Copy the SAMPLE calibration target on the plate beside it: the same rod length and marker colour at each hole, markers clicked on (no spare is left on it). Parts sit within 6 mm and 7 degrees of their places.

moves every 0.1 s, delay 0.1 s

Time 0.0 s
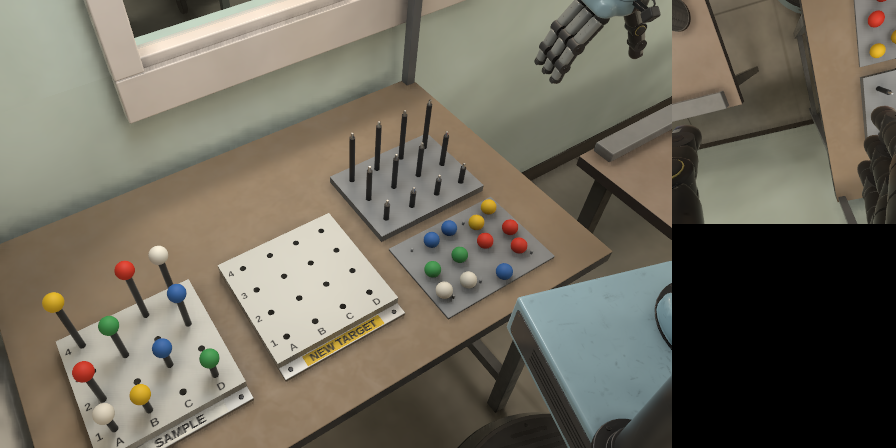C550 R619667498500600501403500475152t500408676i530590678m500590678r470590678e635533403

hold
B495500500
B483500500
B467500500
B454500500
B446500499
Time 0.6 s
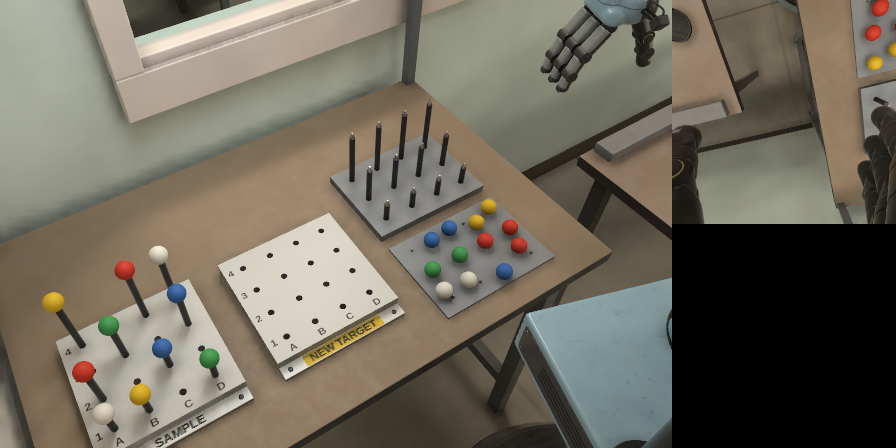C550 R622667489500600501403500475152t500408676i530590678m500590678r470590678e637533397

B445500499
B450500500
B461500500
B476500500
hold
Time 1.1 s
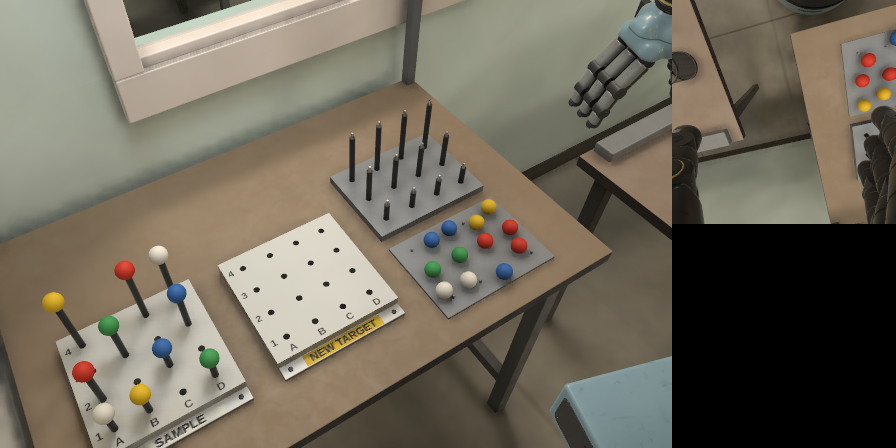C550 R628667464500600501403500476152t500408676i530590678m500590678r470590678e643533371

hold
hold
hold
hold
Ri500505498r500505498
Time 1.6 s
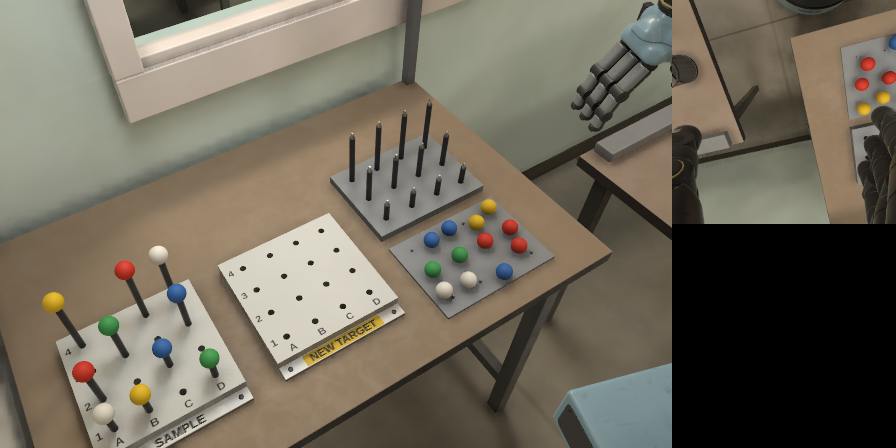C550 R628667464500600501403500476152t500408676i530590678m500590678r470590678e644533369

Ri500516492r500516492
Ri500522488r500522488
Ri500522486r500522486
Ri500516489r500516489
Ri500512491r500512491
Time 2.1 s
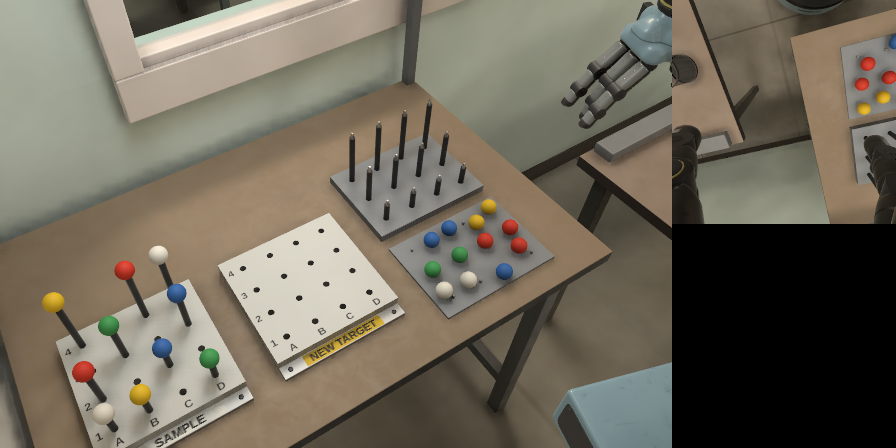C550 R628667464500600501403500476152t500407676i530614665m500590678r470614665e644533369

Ri500508494r500508494
Ri500505496r500505496
Rt500501500m500499500
R497501498t500505500m500495500
R494502496500499500500t500508500m500492500
R488505492500497500500t500510500m500491500
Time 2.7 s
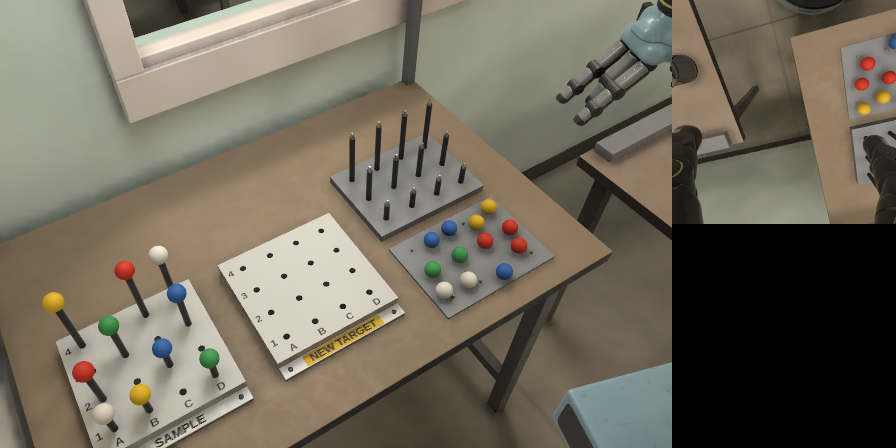C550 R628667464500600501403500476152t500409676i530624657m500588678r470624657e644533369

R483507489500495500500t500510499m500491499
R477510485500493501500t500509499m500490499
R473512482500492501500t500507500m500490500
R471513480500491501500t500506500m500490500
R471513480500490501500t500507500m500489500
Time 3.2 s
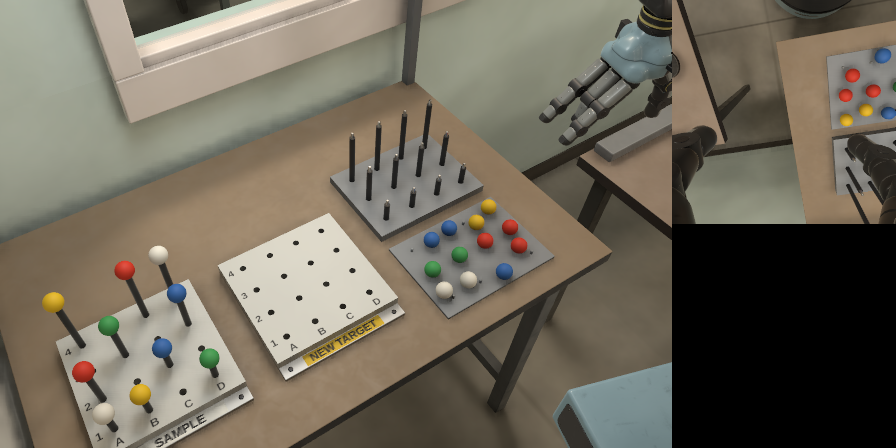C550 R618672457499600501406500466125t500424676i530624657m500572678r470624657e641532368

R471514480499490501500t500507500m500489500
R471514480499489501500t500508500m500489500
R471515481499489501500t500508500m500489500
R471515481499489501500t500508500m500489500
R471516481500489501500t500509500m500488500
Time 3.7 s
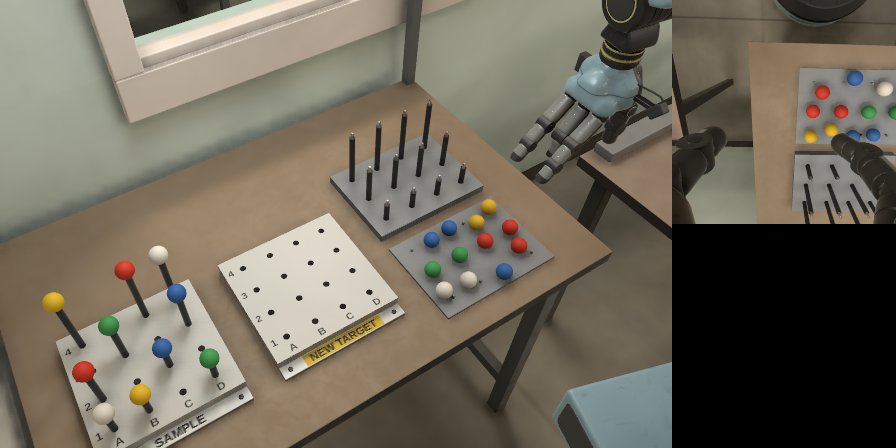C550 R602680447498600500414498449098t500433676i530624657m500555678r470624657e638532369

R472517480500488501500t500509499m500488500
R472517481499488501500t500509499m500488500
R472517481499488501500t500509500m500489500
R472517482499489501500t500509500m500495500
R473517481499489501500t500510500m500495500
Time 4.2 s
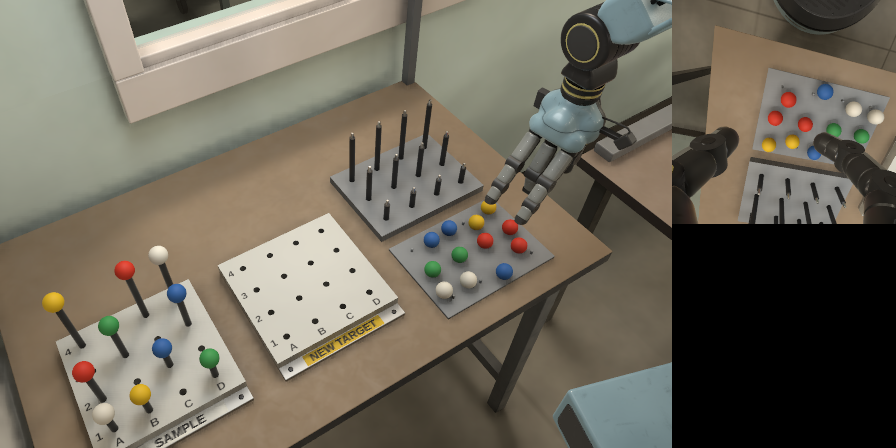C550 R587689437498600498427497432069t500446676i530624657m500538678r470624657e634534374

R473519481499489501500t500511500
R473520482500489501500t500512500
R473520482500489501500t500507500
R474521483499489501500t500506499i500498502m500488497r500498502
R475523483499490500500t500501500i500500499m500499500r500500499
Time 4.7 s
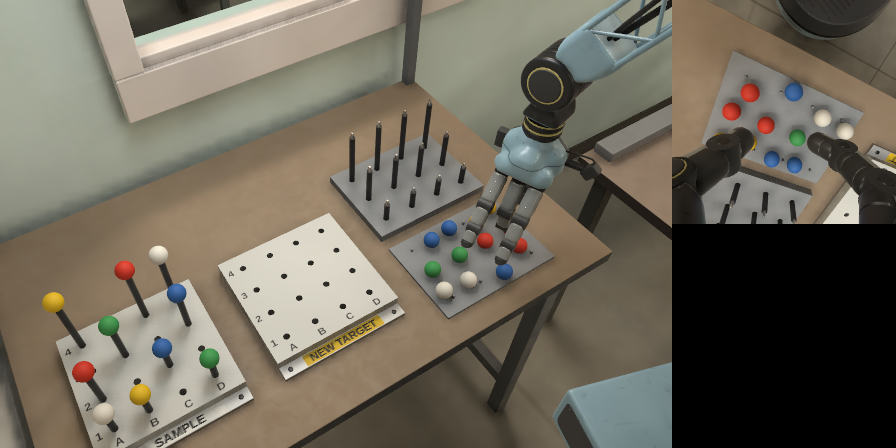C550 R573699427497600497442496418050t500460676i530624657m500533678r470624657e627538382

R476524484499491500500t500503500
R479523486500492501500t500504500i500501499m500506501r500501499
R483521489500493501500
R487518491500495501500
R490515493500496500500
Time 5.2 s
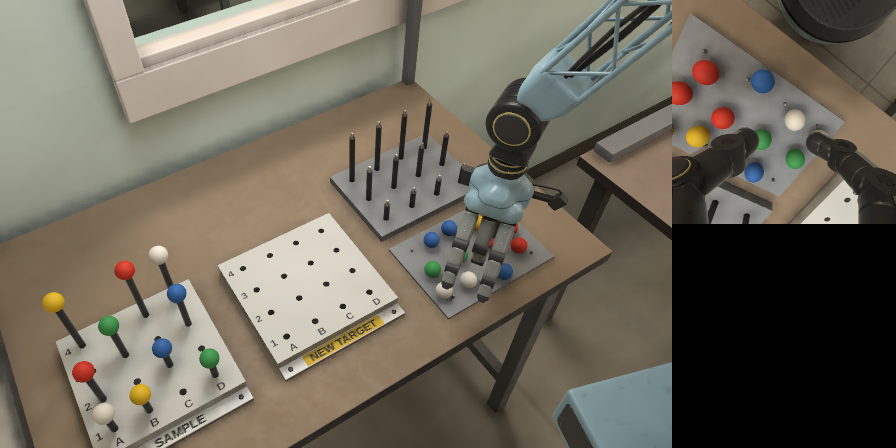C550 R561711419498600495456494410045t500464676i530625657m500532678r470625657e617545391

R495510496500497500500
R497506498
R498503499
hold
R500500500
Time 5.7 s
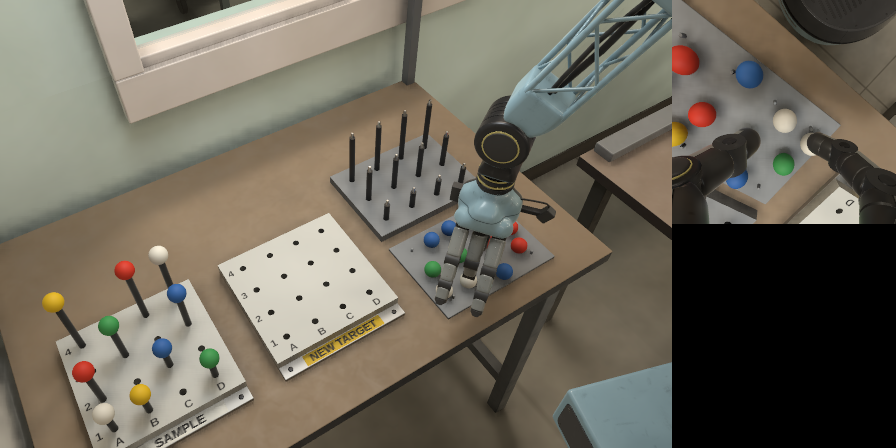C550 R558716417498600495460494408044t500465676i530624657m500533678r470624657e613548394

hold
R501501500
R499509499
R498519498
R498525498
R498526498500499500500
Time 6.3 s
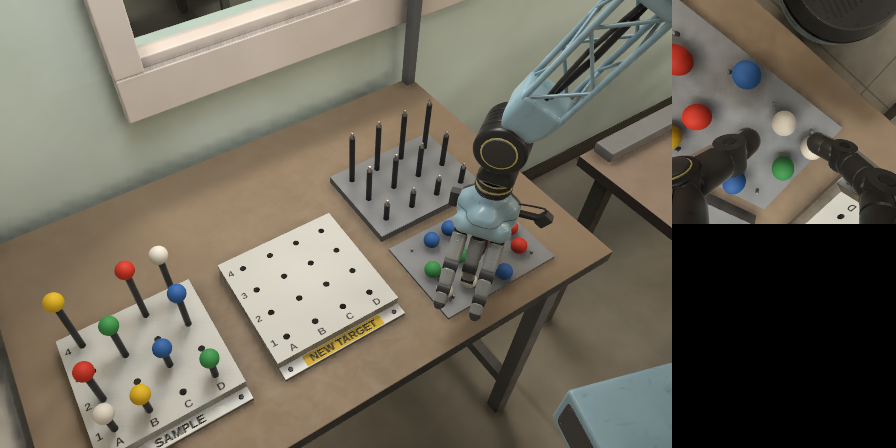C550 R558720417498600495460494409044t500465676i530624657m500533678r470624657e611550397

R499522498
R500516499m500499500
R500509500t500504500m500496500
R501504500t500508500m500492500
R501502500t500507500m500494500
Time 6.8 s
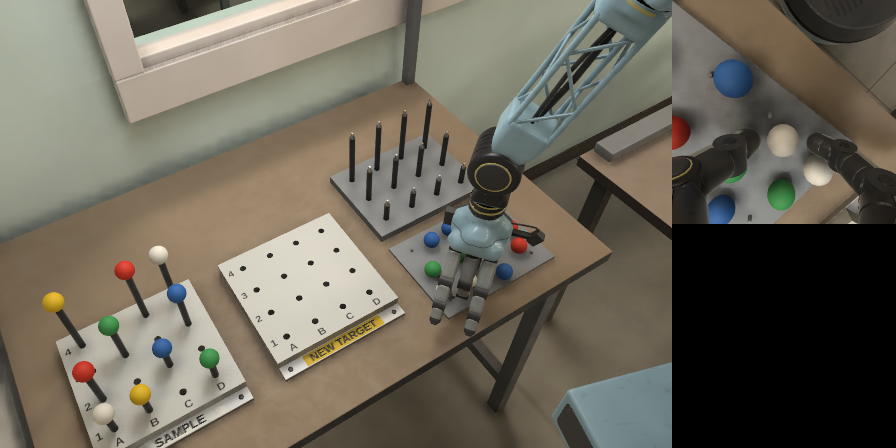C550 R557730416498600494461494408042t500466676i530624657m500532678r470624657e604557402

Rt500507498i500498502m500490497r500498502
Rt500517494i500493506m500474490r500493506
Rt500527489i500493506m500460481r500493506
Rt500530487i500492506m500458478r500492506
Ri500492506r500492506
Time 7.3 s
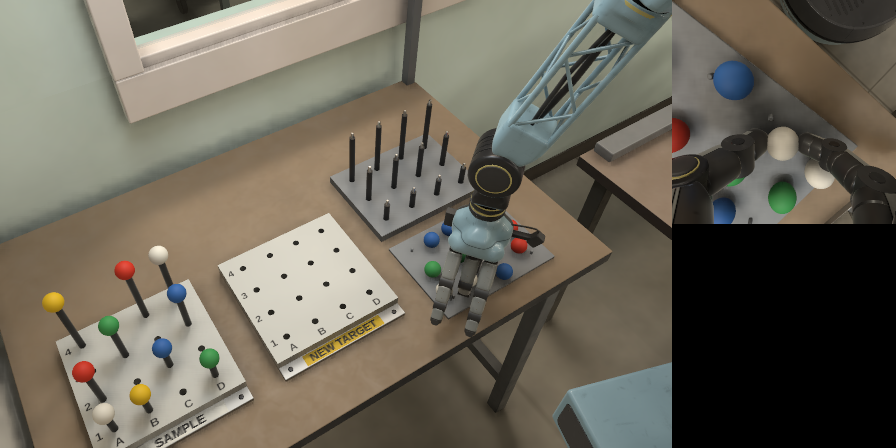C550 R557731416498600494461494408024t500474674i530619662m500521676r470619662e604557402

Ri500492506m500460479r500492506
Rt500528488i500492505r500492505
R500499500i500492505m500461480r500492505
R500494500t500527488i500492505r500492505
R499487501t500527489i500492505r500492504
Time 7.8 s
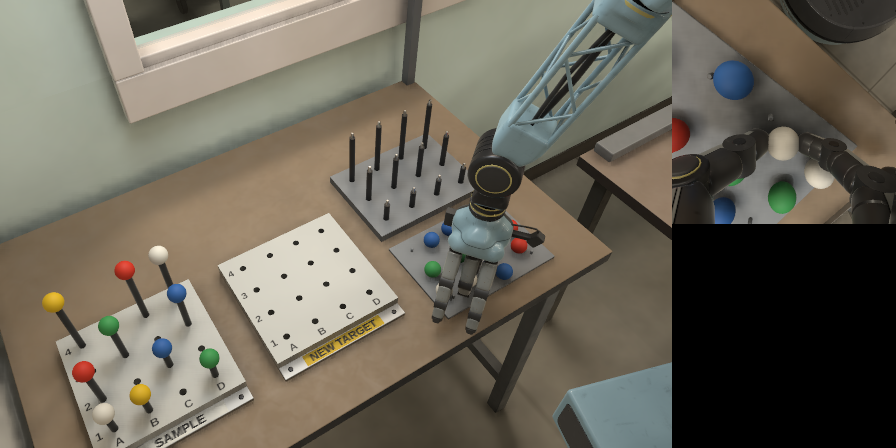C550 R557730416498600494461494408023t500475674i530607670m500522676r470607670e604557402

R496475504
R491466510t500526489i500497501m500462481r500496502
R483465519r500495502
R475470527i500499500m500463482
R468477534t500525490i500497501
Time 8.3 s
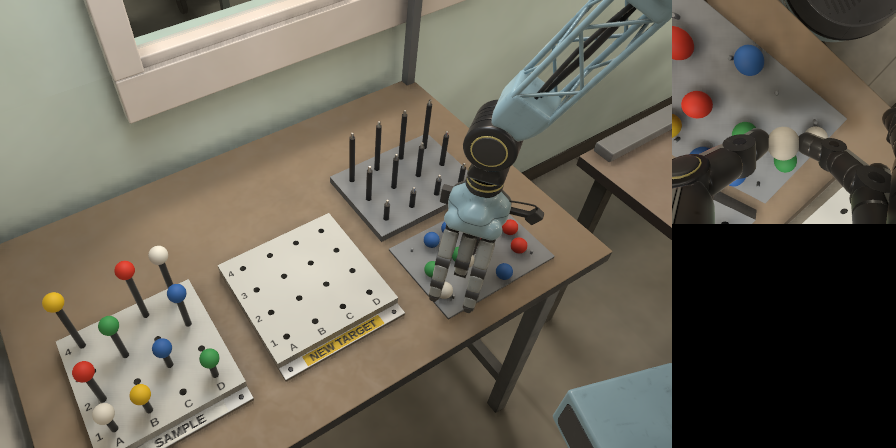C550 R553717420498600495461494408023t500475674i530599675m500522676r470598675e611551397

R466483536i500496502
R465488537
R465491537
R465493537
R466494536t500524490m500464483
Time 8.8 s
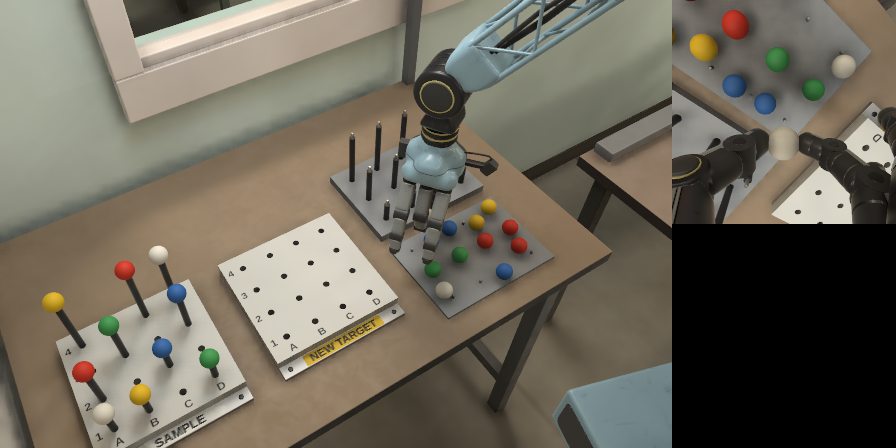C550 R536708439498600494461494408023t500475675i530595676m500522676r470595676e608557403

R470496532
R475498526
R483499518
R490500511
R496500505
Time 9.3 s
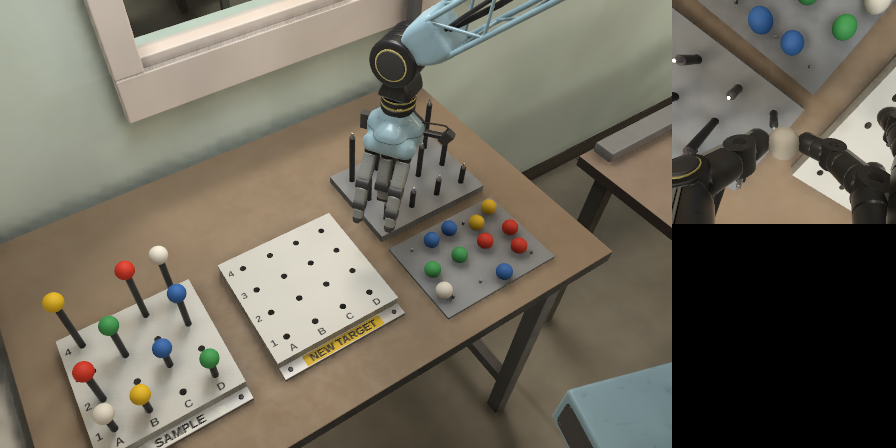C550 R521706454498600494461494408024t500475674i530595676m500522677r470595676e601566411

hold
hold
hold
R501505501
R502510501
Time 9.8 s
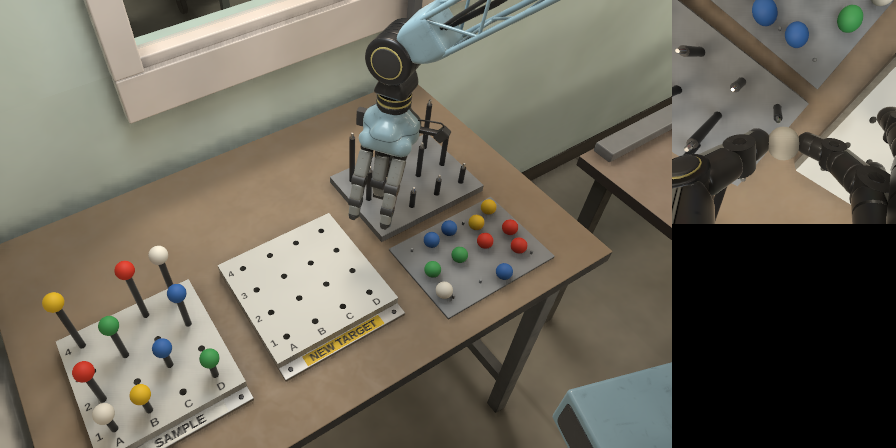C550 R520706455498600494461494408024t500475674i530595676m500522677r470595676e600567411

R503514501
R503514500500500501500
R502512500
R501509500
R500507500
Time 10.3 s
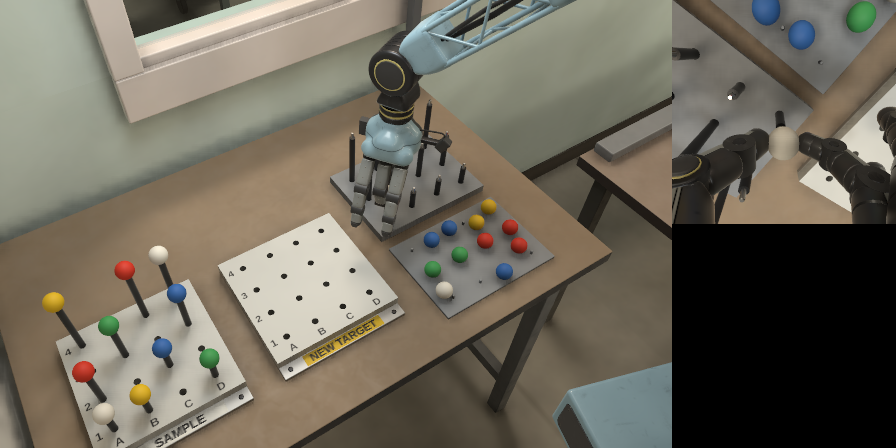C550 R521713455497600494461494408024t500475674i530595676m500522677r470595676e600570413

R499506500
hold
R500501500
hold
hold
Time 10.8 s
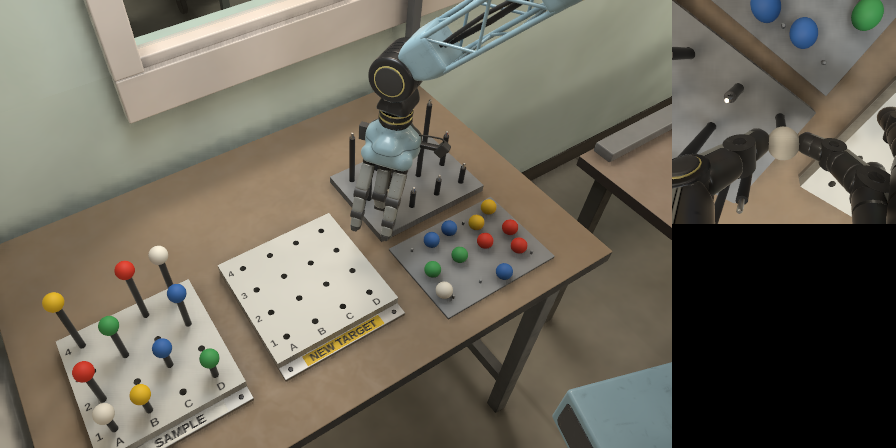C550 R521715455497600494461494408024t500475674i530595676m500522677r470595676e599572414

R500504500
R500507500
R500507500
R500505500
hold
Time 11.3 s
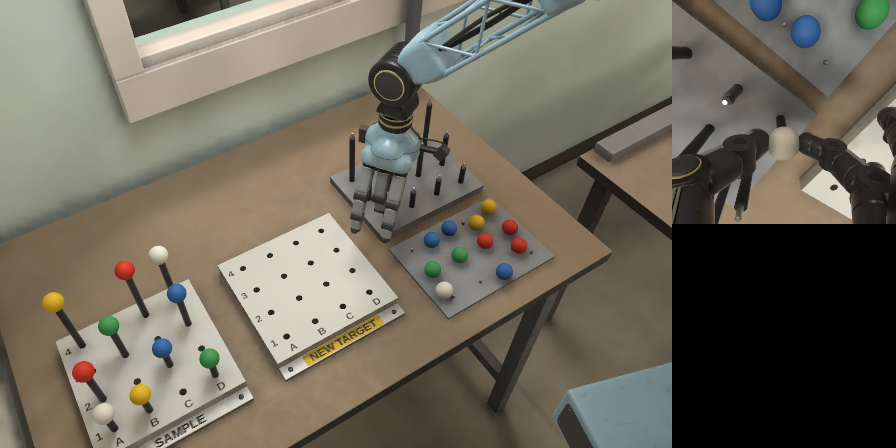C550 R521717456497600495461494408024t500475674i530595676m500522676r470595676e599573415

R501503500
R501496500
R501487499
R497471495
R492461488
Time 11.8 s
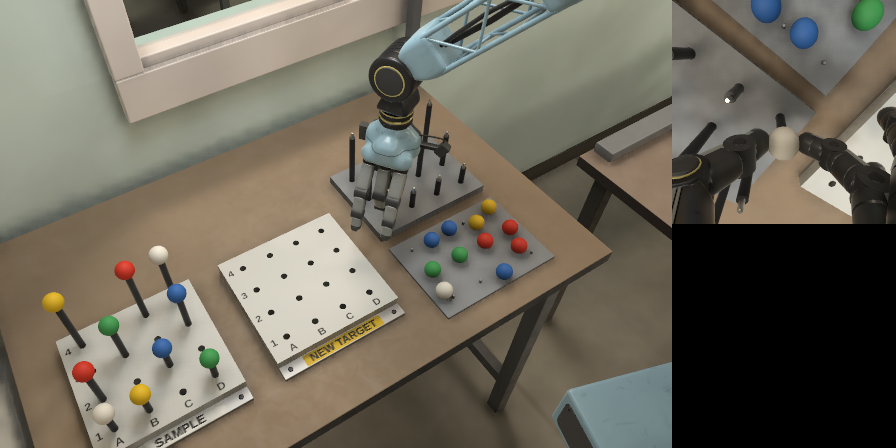C550 R521714455497600494461494408024t500475674i530595677m500522677r470595676e599571414

R483465475
R475478463
R469489455
R468493454t500523491m500465483
R468496454
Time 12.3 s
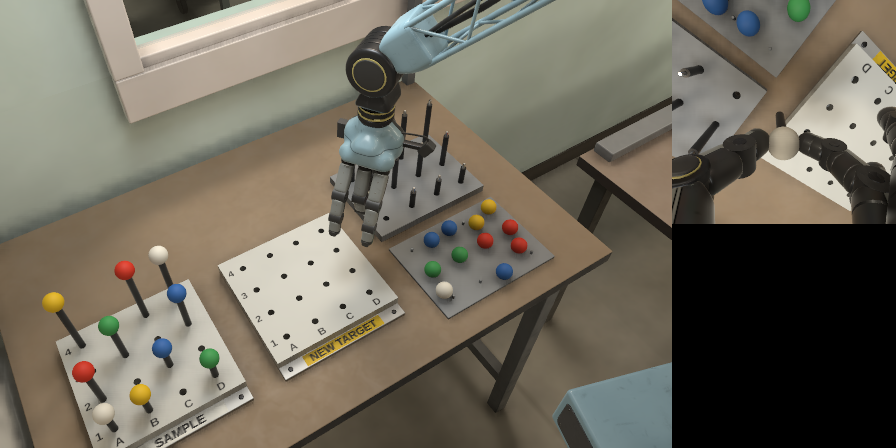C550 R510701438497600495461494408024t500475674i530595677m500522677r470595676e596562404

R468498454
R468500453
R469501454
R469501455
R468502454
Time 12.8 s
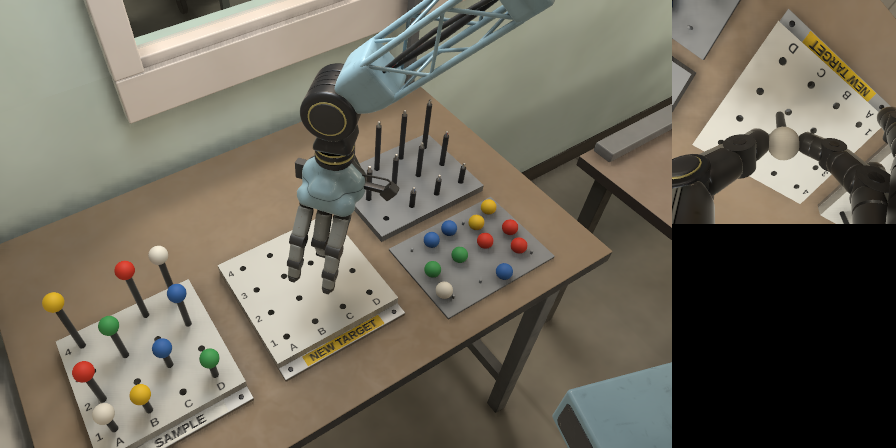C550 R493700414497600495461494408024t500475674i530595677m500522677r470595676e583559396

R468502454
R469503455500500500500
R473502460
R477502467
R485501477
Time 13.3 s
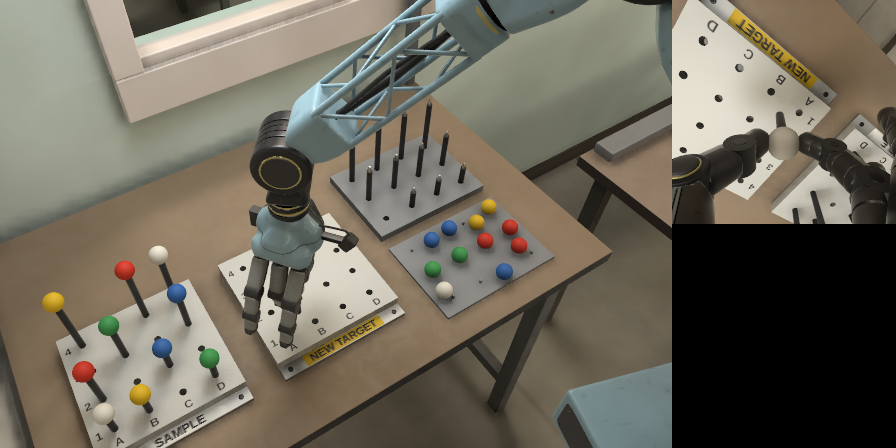C550 R477702391497600495461494408024t500475674i530595677m500522677r470595676e570560387

R491500486
R496499493
hold
hold
hold
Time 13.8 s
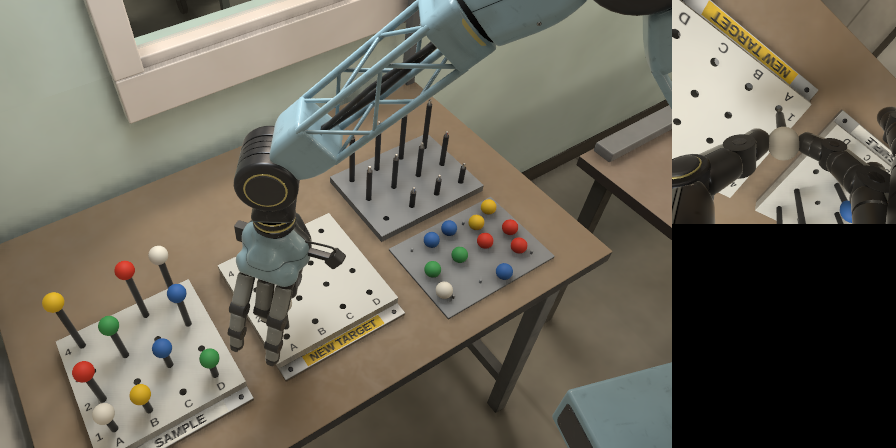C550 R473702386497600495461494408024t500475674i530595677m500522677r470595676e566561384

R500509501
R499517501499500500500
R499519501
R500515501
R501510500
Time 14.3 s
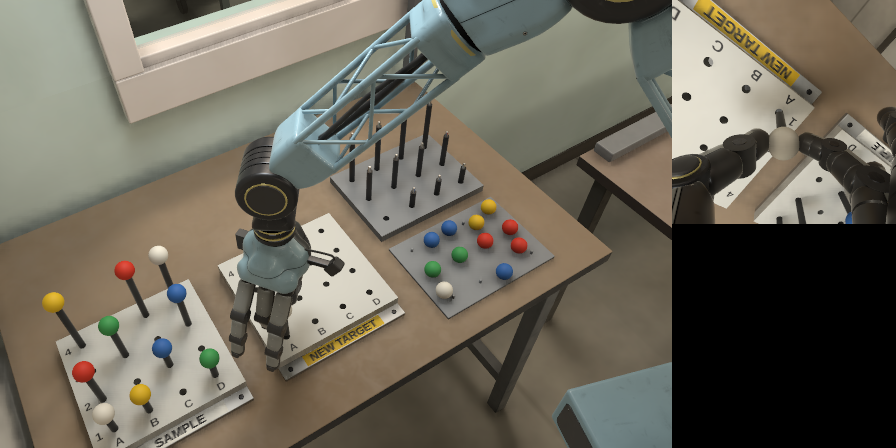C550 R473708386497600493461493408024t500475674i530595677m500522677r470595676e563564386

R500508500
R500507500
R500506500
hold
R500501500
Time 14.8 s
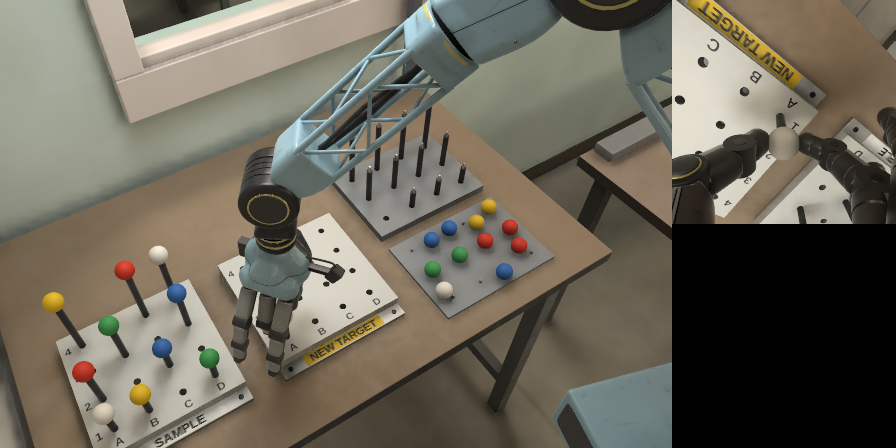C550 R473712386497600494461493408024t500475674i530595677m500522677r470595676e562566387

hold
hold
R501504500
R501508500t500517494m500473489
R500508500t500506498m500490497
R500505500t500499500m500500501
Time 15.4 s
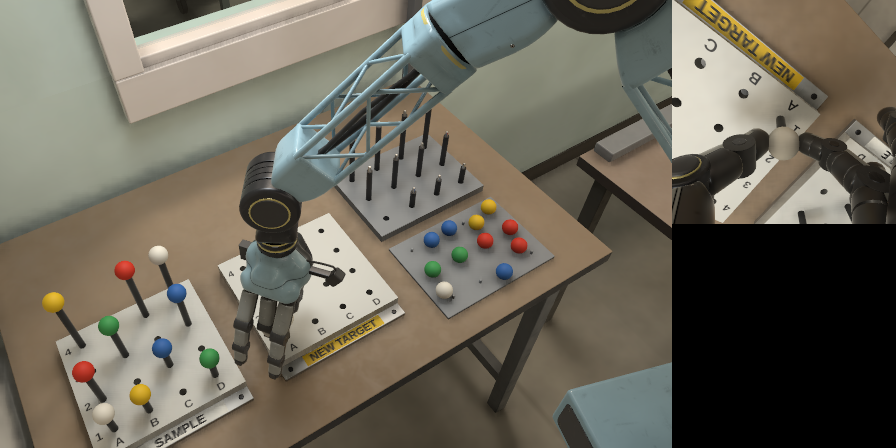C550 R473714386497600493461493408024t500475675i530595677m500522677r470595676e561567387

Rm500501500
Rt500499500
Rm500500499
Rt500497500m500502500
Rt500496500m500503500
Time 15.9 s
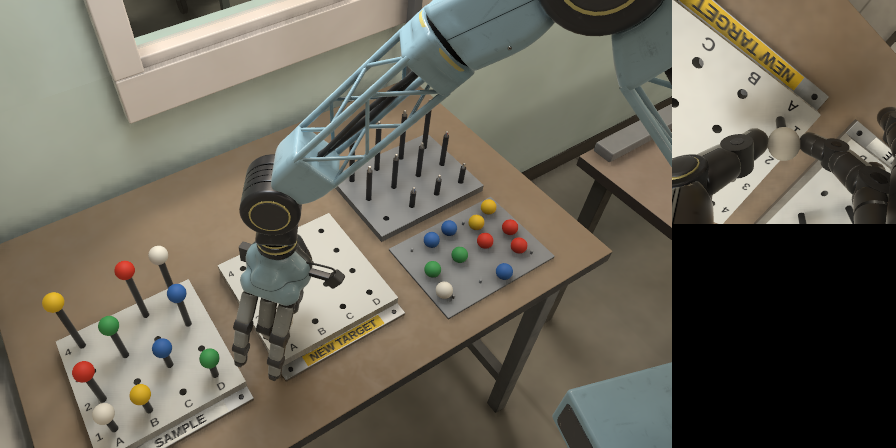C550 R473715386497600494461493408029t500473675i530595677m500525677r470595676e560568388

Rt500496500m500503500
Ri500508496m500503500r500509496
R500497500t500498501i500517491m500503501r500517491
R500491500i500517490r500517490
R504484502t500498501i500515490m500502501r500516489
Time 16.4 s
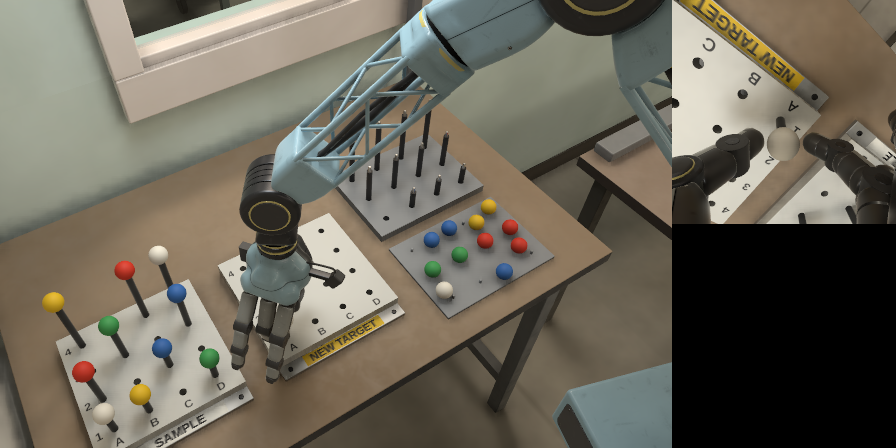C550 R473715386497600494461493408037t500468675i530607671m500529678r470607670e560568388

R516479508i500512491r500514490
R530480515t500498500i500511491m500503500r500511492
R541489522t500498500
R547499525i500504496r500502498
R549505526
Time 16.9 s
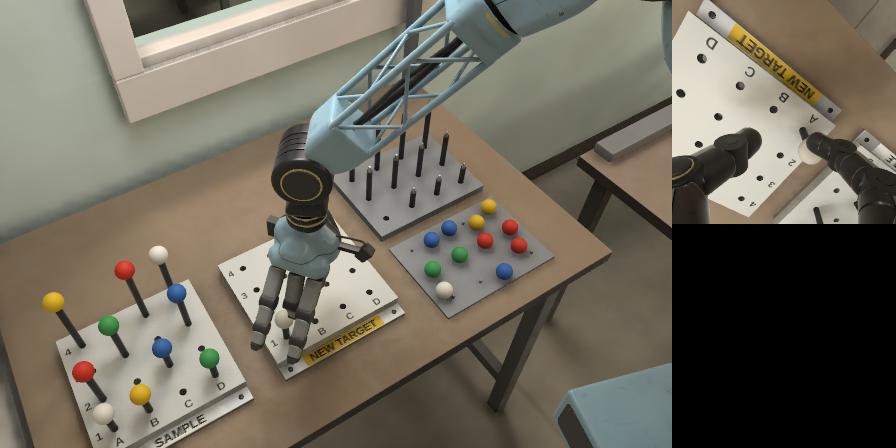C550 R486707393497600494461493408043t500466676i530623658m500532678r470624658e571560388

R549506526
R549507526
R549509525
R549510525
R548511525
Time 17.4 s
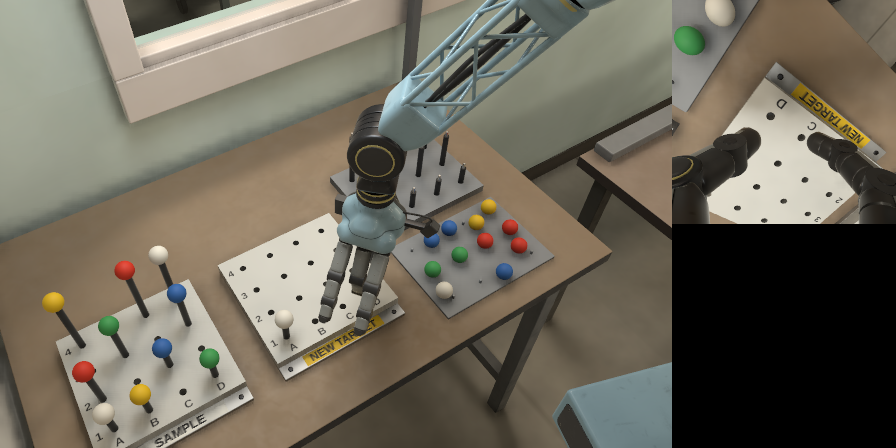C550 R512711407497600494461493408044t500466676i530624657m500533678r470624657e587555394

R548512526
R546512525
R541510520
R532509516
R521507511
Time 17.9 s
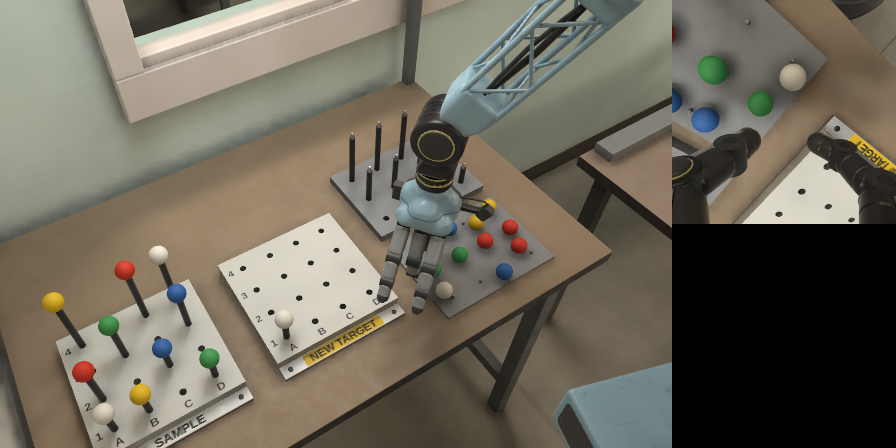C550 R535717419497600494461493408044t500466676i530624657m500533678r470624657e601555399

R512504507
R505502503
hold
R500500500
hold
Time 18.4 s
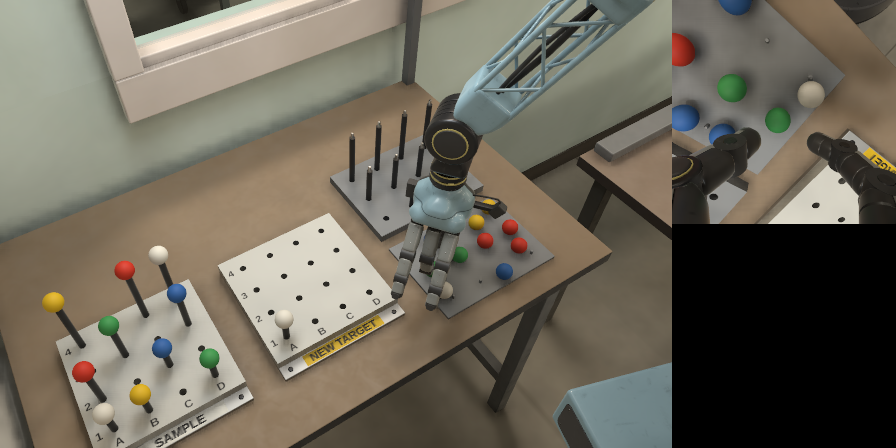C550 R540719422497600494461493408044t500466676i530624657m500533678r470624657e605556401

hold
R501505501
R502512502501500499500
R502520502
R501523501
R501521500
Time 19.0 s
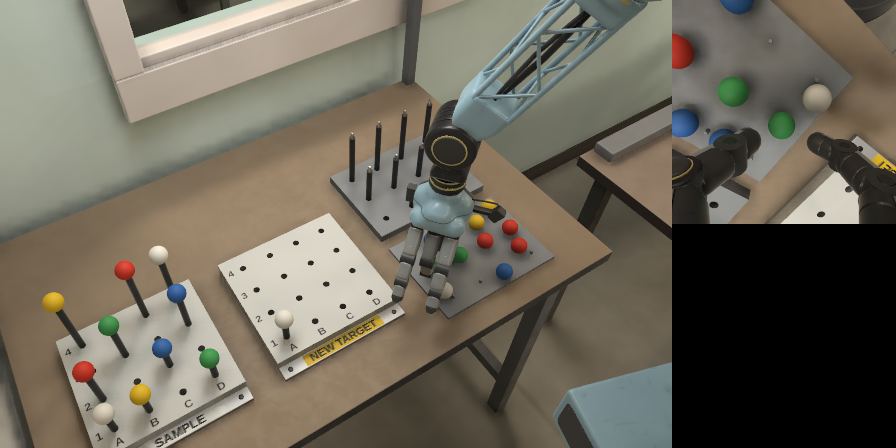C550 R541723423498600495461494408044t500466676i530624657m500533678r470624657e602558403

R500515500t500502500m500498500
R500509500t500505500m500495500
R500504500t500508500m500491500
R500502500t500505500m500495500
Rt500505500m500495500
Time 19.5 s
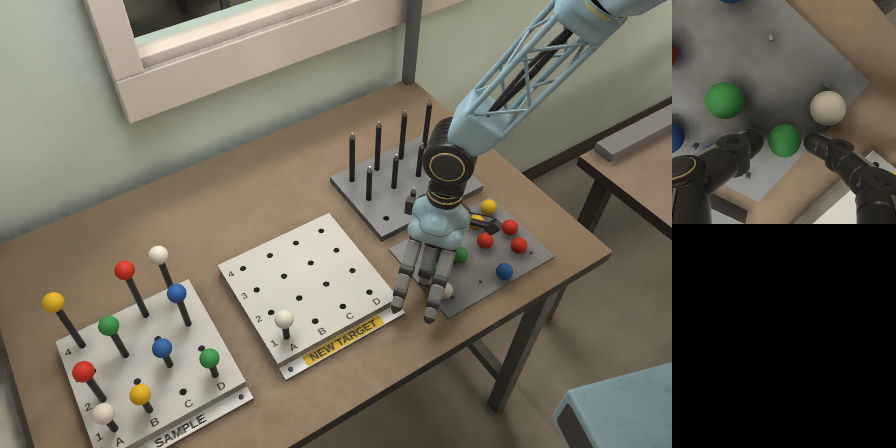C550 R541730423498600495461494408035t500470676i530624657m500528678r470624657e598562406

Rt500501500m500498500
Rt500512496i500497503m500481493r500497503
Rt500522491i500494505m500466484r500493506
Rt500527489i500493506m500461480r500493506
R501499500t500524490i500492506m500465483r500492506
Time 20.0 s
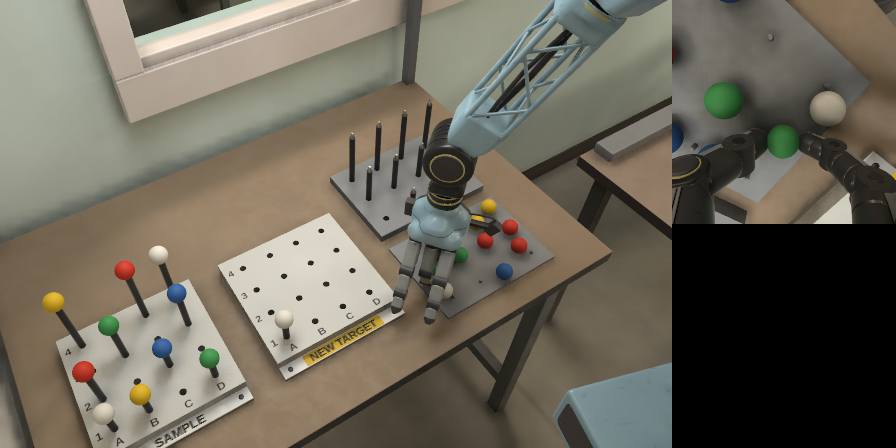C550 R541731423498600495461495408025t500474675i530622659m500522677r470622660e598563406

R501493500i500492506r500492506
R500485501t500523491i500492506m500466484r500492506
R499473506i500492505m500467485r500492505
R498465513t500522491i500492505r500492505
R496464526i500492505r500494504
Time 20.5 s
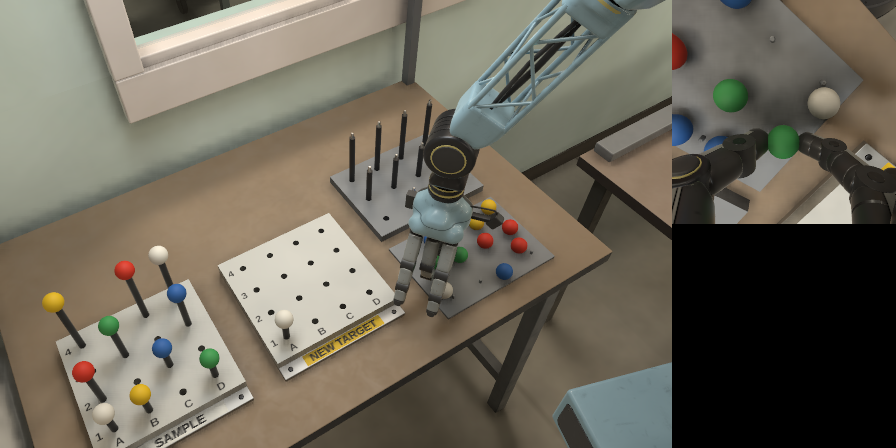C550 R541725424498600495461495408024t500475675i530610668m500522677r470609669e601559404

R494469536i500492505r500493504
R493476545i500492504m500468486r500496502
R493481548
R493486549i500496502r500498501
R493490548i500497501r500497501
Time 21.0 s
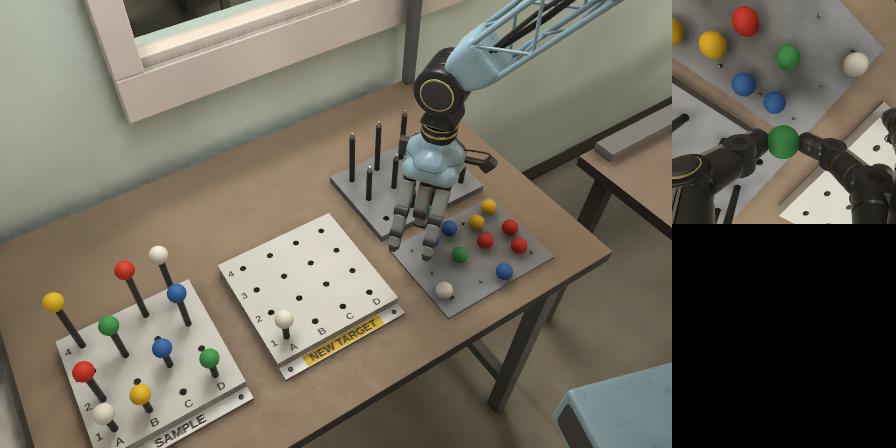C550 R538709442498600495461494408024t500475675i530598675m500522677r470601674e610558405

R494494542t500521492
R495496535r500497501
R496498524r500497501
R498499514
R499500506
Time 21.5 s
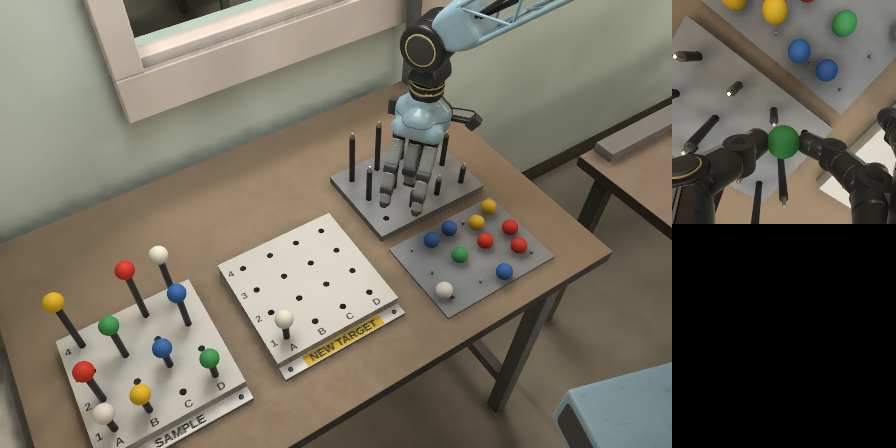C550 R535706463498600494461494408024t500475675i530594676m500522677r470596676e610566413

hold
R500500500
hold
R500501500
R500506500m500469487
R501511500500500501500
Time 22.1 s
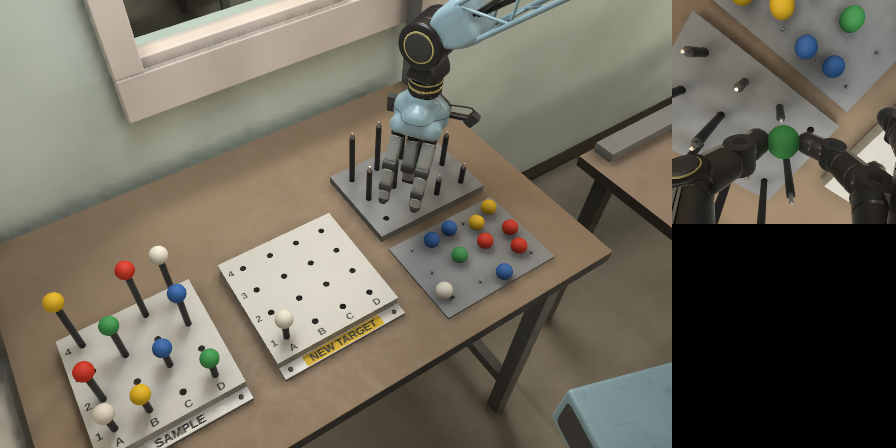C550 R535706464498600495461494408024t500475675i530595676m500522677r470595676e610567413

R501515500
R501516499
R500513499
R500509500t500520492m500471487
R501506500t500519493
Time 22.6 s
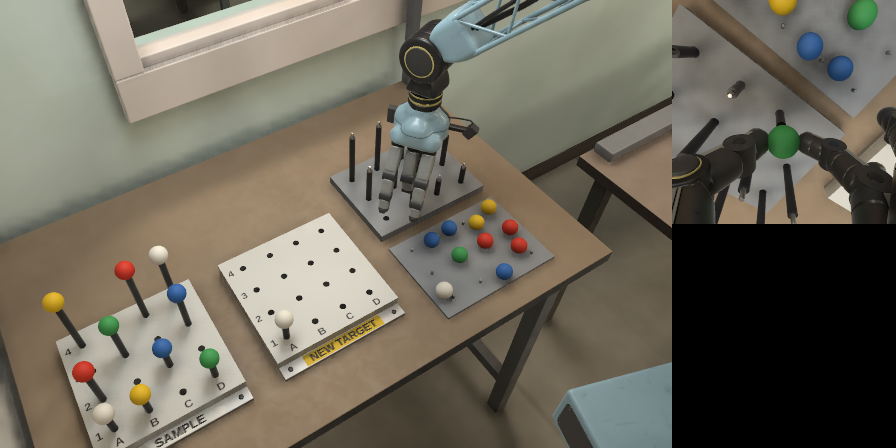C550 R535713464497600495461494408024t500475675i530595676m500522677r470595676e609570416

R501506500m500471488
R500504500
hold
hold
R500504499
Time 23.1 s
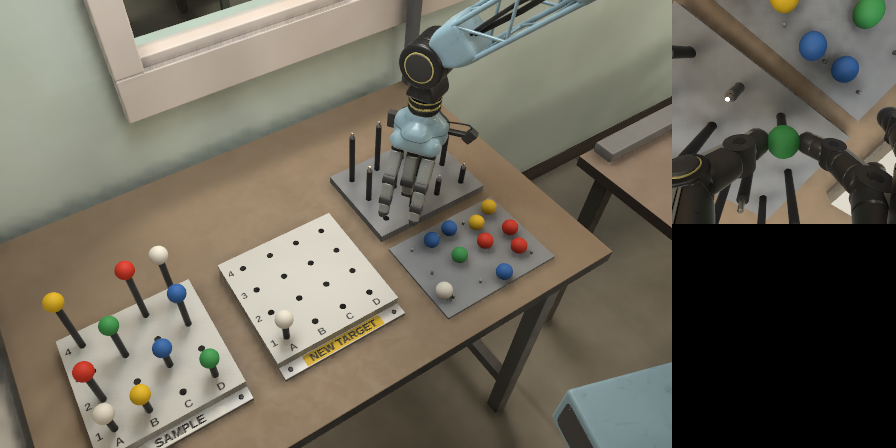C550 R535715464497600495461494408024t500475675i530595676m500522677r470595676e609572417

R500507500
R500508500
R500505500
hold
hold
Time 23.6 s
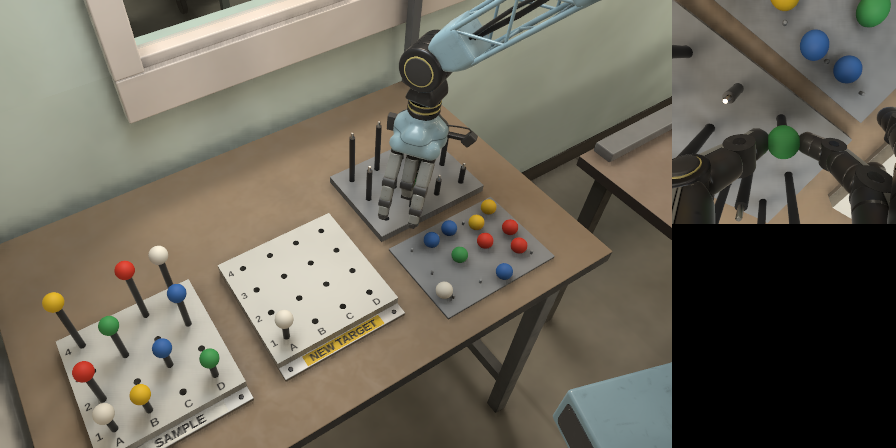C550 R535717464497600495461494408024t500475675i530595676m500522677r470595676e608573417

R500497499
R500487498
R498472495
R494461487
R487467472
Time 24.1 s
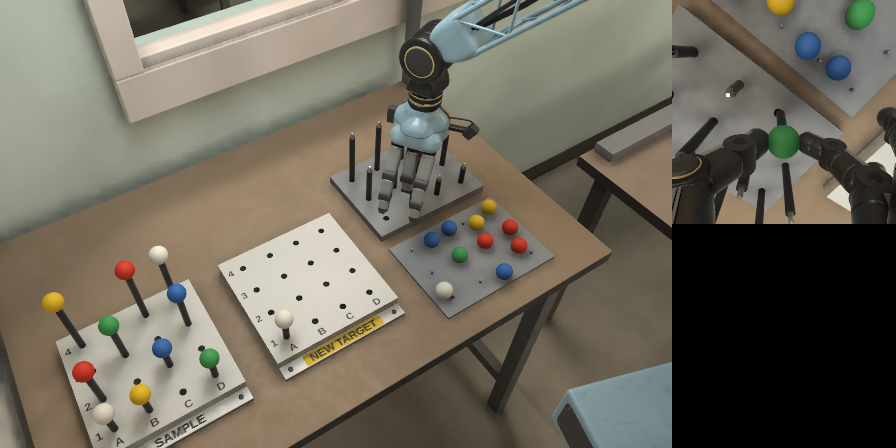C550 R534710463497600495461494408024t500475675i530595676m500522678r470595676e609569415

R481480458t500518493m500472488
R477490451
R477494449
R477498449t500517494m500473489
R477500450
